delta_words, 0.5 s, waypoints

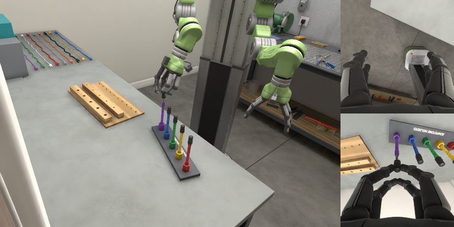R 2 461 874, -36 91 -22, 53 0 -85, 8, tips 18 -12 146, 18 12 146, -18 5 145, -18 -5 145. L 401 491 762, 0 100 0, -86 0 51, 126, tips 18 74 147, 18 -74 147, -18 -74 147, -18 74 147. Base. Camera 670, 4 54 84, 100 -8 0

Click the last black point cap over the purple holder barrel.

R left 1 down 4 close 8t500516492i500477489m500478487r500521487 L right 0 B500500500
